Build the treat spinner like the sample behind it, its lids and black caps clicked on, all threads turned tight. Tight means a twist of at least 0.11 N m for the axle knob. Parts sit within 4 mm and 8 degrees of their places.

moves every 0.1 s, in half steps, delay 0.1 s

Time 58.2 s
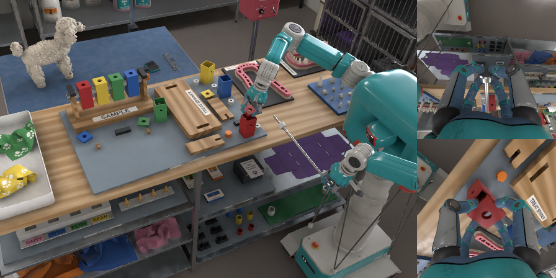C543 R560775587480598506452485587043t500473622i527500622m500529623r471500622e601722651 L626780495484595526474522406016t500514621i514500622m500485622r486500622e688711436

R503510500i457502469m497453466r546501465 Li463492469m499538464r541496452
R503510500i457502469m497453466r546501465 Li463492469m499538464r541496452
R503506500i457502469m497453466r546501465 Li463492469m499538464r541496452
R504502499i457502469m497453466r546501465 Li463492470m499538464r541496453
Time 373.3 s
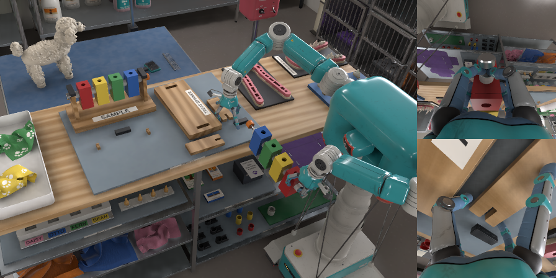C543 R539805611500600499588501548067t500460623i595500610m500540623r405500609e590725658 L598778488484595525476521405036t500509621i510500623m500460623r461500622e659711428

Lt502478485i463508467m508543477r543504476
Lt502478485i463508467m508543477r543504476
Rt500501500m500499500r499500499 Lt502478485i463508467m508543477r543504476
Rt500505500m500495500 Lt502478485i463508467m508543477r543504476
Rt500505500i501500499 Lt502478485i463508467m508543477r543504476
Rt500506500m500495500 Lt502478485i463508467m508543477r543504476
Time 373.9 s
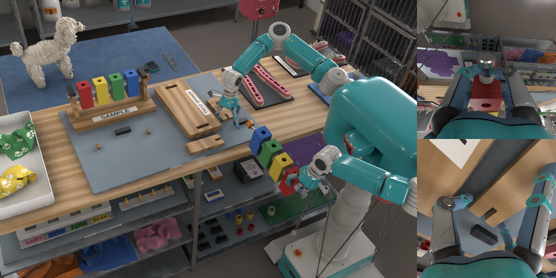C543 R539805611499600500588501548062t500462624i595500610m500538623r405500610e590725658 L598778488484595525476521405036t500509621i510500623m500460623r461500622e659711428

Rt500506500m500494500 Lt502478485i463508467m508543477r543504476
Rt500501499m500498499 Lt502478485i463508467m508543477r543504476
R501498501t500504498m500492498r500500499 Lt502478485i463508467m508543477r543504476
Rt500506498i497500502m500489497r503500502 Lt502478485i463508467m508543477r543504476
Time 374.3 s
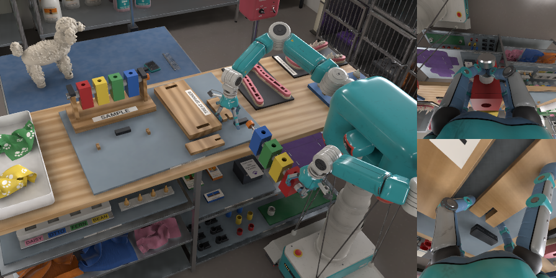C543 R539805611500600499588501548057t500465623i595500610m500536623r405500610e590725658 L598778488484595525476521405036t500509621i510500623m500460623r461500622e659711428

Ri495500504m500490498r505500504 Lt502478485i463508467m508543477r543504476
R501492501i494500505m500491498r504500503 Lt502478485i463508467m508543477r543504476
R501486504i494500505r502500502 Lt502478485i463508467m508543477r543504476
R498474510 Lt502478485i463508467m508543477r543504476
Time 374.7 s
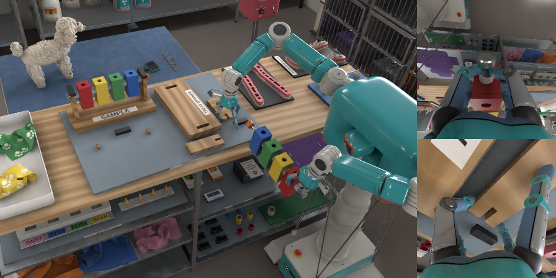C543 R539804611499600500588501548056t500466623i591500613m500535623r413500616e590725658 L598778488484595525476521405036t500509621i510500623m500460623r461500622e659711428

R495458513 Lt502478485i463508467m508543477r543504476
R492444518 Lt502478485i463508467m508543477r543504476
R489432524 Lt502478485i463508467m508543477r543504476
R486428529i498500501r501500501 Lt502478485i463508467m508543477r543504476
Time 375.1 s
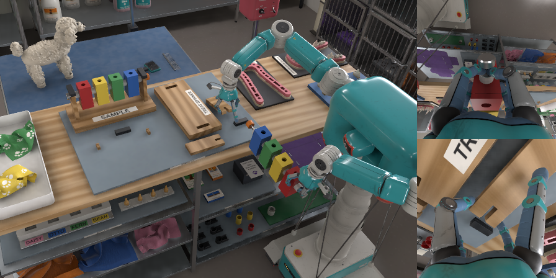C543 R537795614499600499588501548056t500466623i588500615m500535623r412500616e592724659 L598778488484595525476521405036t500509621i510500623m500460623r461500622e659711428

R483430535 Lt502478485i463508467m508543477r543504476
R481432539 Lt502478485i463508467m508543477r543504476
R481432542i497500502e508484500 Lt502478485i463508467m508543477r543504476
R483430537 Lt502478485i463508467m508543477r543504476
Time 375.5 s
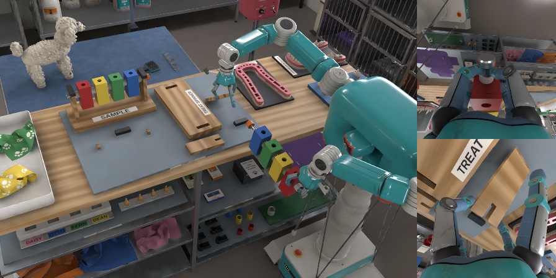C543 R532778623500600499588501548056t500466623i586500617m500535623r413500616e595720661 L598778488485596525476521405036t500509621i510500623m500460623r461500622e659712428

R486424529500500500500 Lt502478485i463508467m508543477r543504476
R492426518 Lt502478485i463508467m508543477r543504476
R498430507 Lt502478485i463508467m508543477r543504476
R501442501 Lt502478485i463508467m508543477r543504476
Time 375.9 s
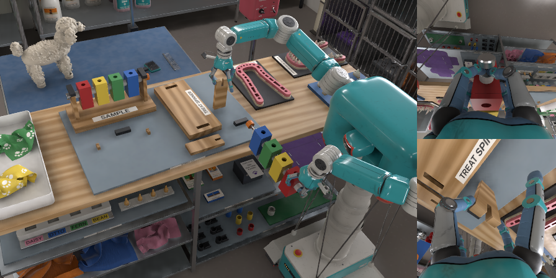C543 R530765627500600499588501548056t500466623i583500618m500535623r413500617e595718660 L598778488484596525476521405036t500509621i510500623m500460623r461500622e659712428

R501458501 Lt502478485i463508467m508543477r543504476
R501474501 Lt502478485i463508467m508543477r543504476
Lt502478485i463508467m508543477r543504476
Lt502478485i463508467m508543477r543504476
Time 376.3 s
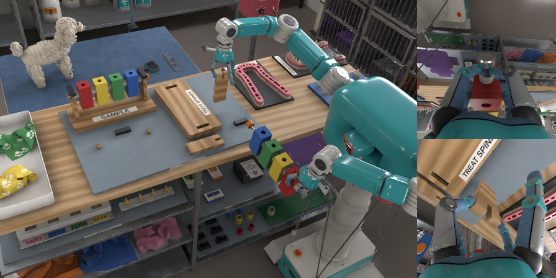C543 R530757627500600499588501548056t500466623i583500618m500535623r413500617e595717659 L598778488484595525476521405036t500509621i510500623m500460623r461500622e659712428

Lt502478485i463508467m508543477r543504476
Lt502478485i463508467m508543477r543504476
Lt502478485i463508467m508543477r543504476 B505500500
Lt502478485i463508467m508543477r543504476 B518500500
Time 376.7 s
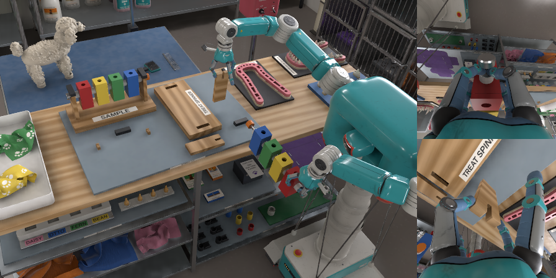C543 R529757627499600499588501548056t500466623i583500618m500535623r413500617e594717658 L598778488484595525476521405036t500509621i510500623m500460623r461500622e658712427

Lt502478485i463508467m508543477r543504476 B533500500
Lt502478485i463508467m508543477r543504476 B544500499
Lt502478485i463508467m508543477r543504476 B549500499
Lt502478485i463508467m508543477r543504476 B547500499
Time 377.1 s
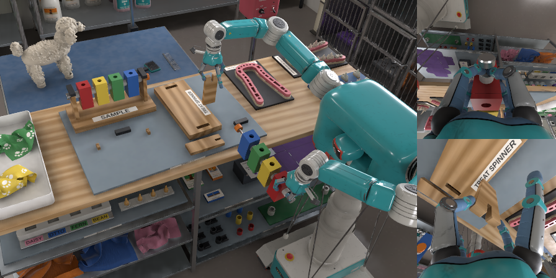C543 R515758619500600500588501548056t500466623i583500618m500535623r413500617e583717653 L584778480484595525476521405036t500509621i510500623m500460623r461500622e648712422

Lt502478485i463508467m508543477r543504476 B540500499
Lt502478485i463508467m508543477r543504476 B527500498
Lt502478485i463508467m508543477r543504476
Lt502478485i463508467m508543477r543504476
